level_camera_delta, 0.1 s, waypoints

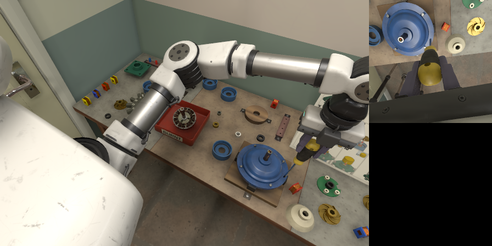R 312 453 281, -2 100 0, 89 2 -45, 30. Base. Camera 1499, 0 77 63, 100 1 0

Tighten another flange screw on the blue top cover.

R525501540500464499490 B500500500
